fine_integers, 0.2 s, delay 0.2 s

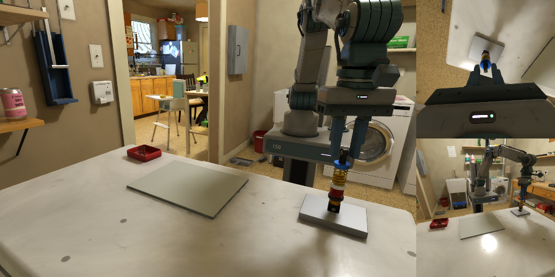R 641 167 149, 0 0 -100, 42 -91 0, 26. Camera 1136 150 307, -83 -48 -30, -50 87 0
64098,16654,14863,30657,6769,1,2582

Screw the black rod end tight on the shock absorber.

64097,16657,14860,30679,6661,-2,0
